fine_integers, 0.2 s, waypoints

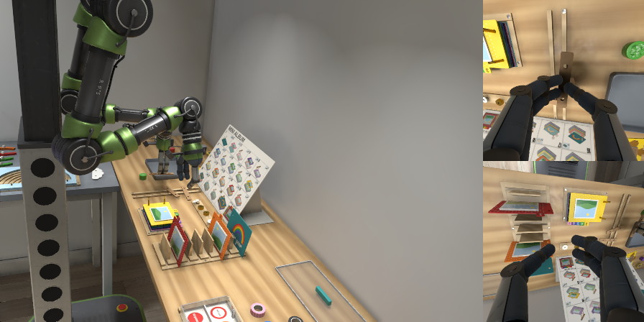R 301 -174 1036, 1 25 -97, -15 96 24, 25, tips 0 -22 146, 12 20 147, -12 20 147. L 315 199 897, -4 -18 -98, 9 98 -18, 2, tips 0 9 144, 12 -10 146, -12 -10 146. Base. Camera -90 -1306 1629, 42 82 -39, 91 -40 12
30078,-17351,103595,-2319,30760,3878,2493,0,-2159,14555,1152,2039,14672,-1152,2050,14661,31525,19903,89711,-1490,-30902,2779,225,0,925,14445,1151,-999,14625,-1152,-1020,14575,0,0,0

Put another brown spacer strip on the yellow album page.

30113,-17341,103588,-2319,30763,3894,2513,0,-2165,14551,1151,2052,14667,-1152,2080,14657,31013,12980,90087,-853,-31085,3347,0,0,180,14140,1151,-362,14381,-1152,-463,14359,-1,1,2
